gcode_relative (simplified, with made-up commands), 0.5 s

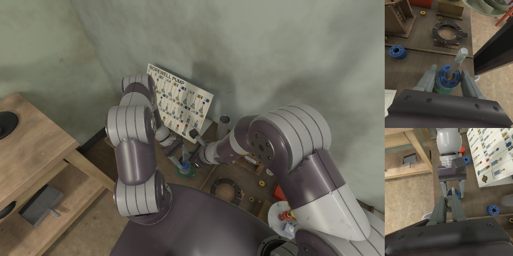R 287 168 259, 10 59 -80, 99 -15 1, 18. L 308 208 125, -17 -69 -70, -97 24 1, 58. Base. Head 24 56. Camera 7 31 923, 51 23 -83, 41 -91 0

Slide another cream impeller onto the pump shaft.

T1 G91 G1 X0.0 Y0.0 Z0.0 A0.0 B0.0 C0.0 S12.0
T2 G91 G1 X0.4 Y-0.4 Z0.1 A0.1 B-0.4 C0.0 S46.8
